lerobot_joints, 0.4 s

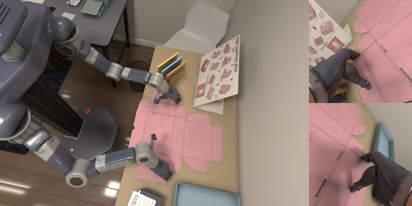R joints 26 50 -52 71 15 -81 26, 624 -226 798, -11 -16 -98, 99 -11 -9, 96, tips 15 -12 123, 21 107 124, 4 108 125, -13 107 122, -28 104 102. L joints 11 40 -26 75 4 -82 13, 613 183 798, -9 10 -99, -100 -3 9, 96, tips 15 12 123, 21 -106 124, 4 -110 124, -13 -107 122, -28 -104 102. Torso joints 507. Base. Camera 550 -302 1753, -2 42 -91, 98 19 7
{"right_j1.pos": 26.0, "right_j2.pos": 50.3, "right_j3.pos": -51.6, "right_j4.pos": 71.3, "right_j5.pos": 15.2, "right_j6.pos": -80.7, "right_j7.pos": 25.8, "right_grip.pos": 100, "right_thumb_x.pos": 15.0, "right_thumb_y.pos": -12.1, "right_thumb_z.pos": 123.1, "right_index_x.pos": 20.9, "right_index_y.pos": 106.6, "right_index_z.pos": 123.9, "right_middle_x.pos": 3.6, "right_middle_y.pos": 108.5, "right_middle_z.pos": 124.7, "right_ring_x.pos": -12.5, "right_ring_y.pos": 106.7, "right_ring_z.pos": 121.6, "right_little_x.pos": -28.1, "right_little_y.pos": 104.4, "right_little_z.pos": 102.2, "left_j1.pos": 11.4, "left_j2.pos": 40.4, "left_j3.pos": -26.2, "left_j4.pos": 75.3, "left_j5.pos": 3.9, "left_j6.pos": -82.1, "left_j7.pos": 13.5, "left_grip.pos": 100, "left_thumb_x.pos": 15.0, "left_thumb_y.pos": 12.0, "left_thumb_z.pos": 123.1, "left_index_x.pos": 21.1, "left_index_y.pos": -106.2, "left_index_z.pos": 124.0, "left_middle_x.pos": 3.8, "left_middle_y.pos": -109.7, "left_middle_z.pos": 124.4, "left_ring_x.pos": -12.5, "left_ring_y.pos": -106.9, "left_ring_z.pos": 121.5, "left_little_x.pos": -28.1, "left_little_y.pos": -104.4, "left_little_z.pos": 102.2, "t1.pos": 507.5, "forward.pos": 0.0, "left.pos": 0.0, "turn_left.pos": 0.0}

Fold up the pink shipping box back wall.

{"right_j1.pos": 30.7, "right_j2.pos": 43.7, "right_j3.pos": -55.3, "right_j4.pos": 84.8, "right_j5.pos": 12.1, "right_j6.pos": -87.8, "right_j7.pos": 29.2, "right_grip.pos": 100, "right_thumb_x.pos": 14.9, "right_thumb_y.pos": -12.0, "right_thumb_z.pos": 123.1, "right_index_x.pos": 21.1, "right_index_y.pos": 105.6, "right_index_z.pos": 124.3, "right_middle_x.pos": 4.6, "right_middle_y.pos": 105.4, "right_middle_z.pos": 125.7, "right_ring_x.pos": -12.6, "right_ring_y.pos": 106.7, "right_ring_z.pos": 121.6, "right_little_x.pos": -28.2, "right_little_y.pos": 104.3, "right_little_z.pos": 102.2, "left_j1.pos": 15.7, "left_j2.pos": 32.8, "left_j3.pos": -26.6, "left_j4.pos": 87.3, "left_j5.pos": 3.4, "left_j6.pos": -87.2, "left_j7.pos": 10.1, "left_grip.pos": 100, "left_thumb_x.pos": 15.0, "left_thumb_y.pos": 12.0, "left_thumb_z.pos": 123.1, "left_index_x.pos": 21.1, "left_index_y.pos": -105.7, "left_index_z.pos": 124.2, "left_middle_x.pos": 4.0, "left_middle_y.pos": -104.2, "left_middle_z.pos": 125.4, "left_ring_x.pos": -12.5, "left_ring_y.pos": -106.9, "left_ring_z.pos": 121.5, "left_little_x.pos": -28.1, "left_little_y.pos": -104.4, "left_little_z.pos": 102.2, "t1.pos": 506.7, "forward.pos": -0.1, "left.pos": 0.1, "turn_left.pos": 0.0}
